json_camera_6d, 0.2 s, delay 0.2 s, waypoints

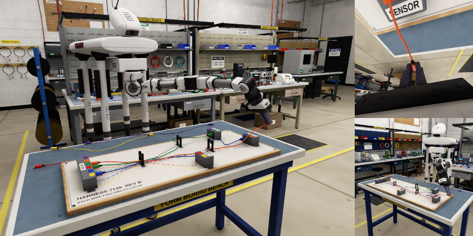R 459 16 1178, 56 79 26, -38 -3 92, 11. Base. Camera 437, -1 -97 -25
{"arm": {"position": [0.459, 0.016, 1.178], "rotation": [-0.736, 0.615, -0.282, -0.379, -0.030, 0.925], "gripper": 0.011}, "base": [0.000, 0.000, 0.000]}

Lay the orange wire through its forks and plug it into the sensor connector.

{"arm": {"position": [0.389, 0.032, 1.120], "rotation": [-0.779, 0.544, -0.310, -0.434, -0.112, 0.894], "gripper": 0.000}, "base": [0.000, 0.000, -0.001]}
